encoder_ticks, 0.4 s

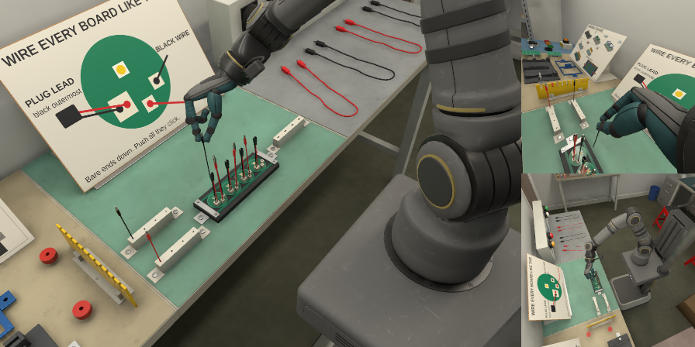R joints 30 25 21 112 56 48 -74, 469 77 155, -24 44 -86, 84 54 4, 0, tips 12 31 105, 14 45 106, 6 37 59. Torso joints 534. Base. Camera 18 404 635, 47 -49 -73, -75 -66 -4
2388,2328,2292,3317,2681,2589,1207,0,12,31,105,14,45,106,6,37,59,534,0,0,2048

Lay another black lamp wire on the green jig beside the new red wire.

2489,2336,2243,3331,2658,2680,1107,0,13,35,104,14,41,105,6,37,59,534,0,0,2048
